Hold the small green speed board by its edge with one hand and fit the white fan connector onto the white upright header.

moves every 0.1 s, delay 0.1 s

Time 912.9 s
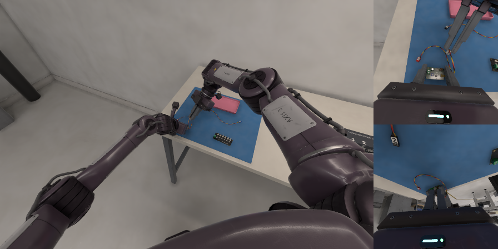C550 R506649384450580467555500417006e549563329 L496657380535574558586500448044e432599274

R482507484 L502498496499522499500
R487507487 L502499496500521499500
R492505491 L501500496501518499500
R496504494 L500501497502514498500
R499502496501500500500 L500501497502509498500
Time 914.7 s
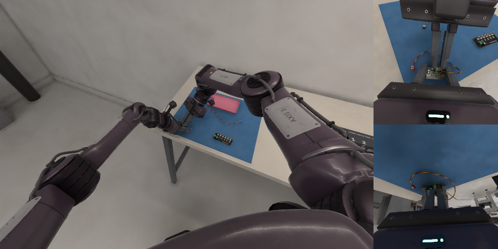C550 R498653379450580467555500417006e550565329 L498658380558572539555500417044e437588283

R500499498
R501499499
R501500499
hold
R500500497
R500501497
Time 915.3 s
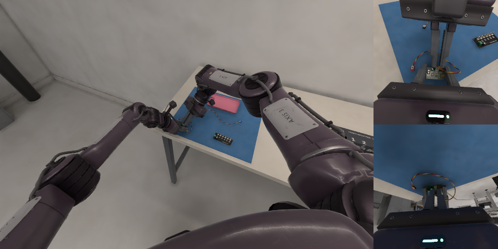C550 R498653379450580467555500417006e549565329 L498658380558572539555500417044e437588283

R500502497
R499501497
R500501497
R500502497
R500503497
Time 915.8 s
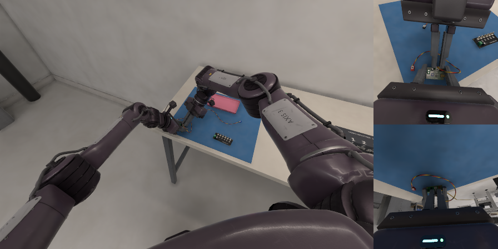C550 R498654379450580467555500417006e548566329 L498658380558572539555500417044e437588283

R500503497
R500504497
R500505497
R500505497
R500506497
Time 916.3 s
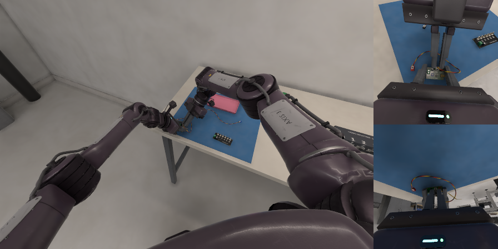C550 R498655379449580467555500417006e548567329 L498658380558572539555500417044e437588283

R500506497
R500507497
R500506497
R500506497
R500507497
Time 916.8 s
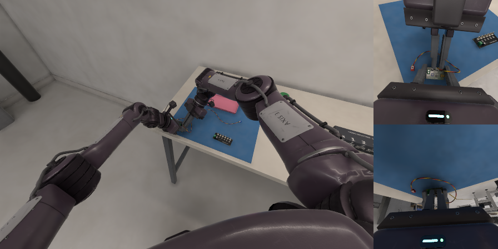C550 R498656380449579467555500417006e547568328 L498658380558572539555500417044e438588283

R500508497
R500509497
hold
hold
R500505497
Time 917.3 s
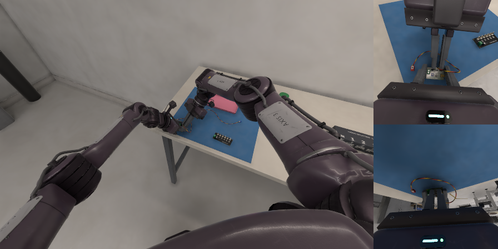C550 R498656380448579466555501417006e546568329 L497658381558571539555500417044e438588284

R500501497
R500499497
R500498497
hold
hold
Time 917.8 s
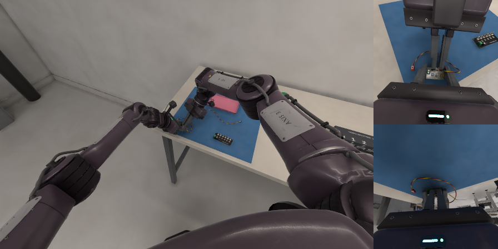C550 R499656379450580467555500417006e548567328 L498658380558571539555500417044e437588283

hold
hold
hold
R500499497500500500511
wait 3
R500499497
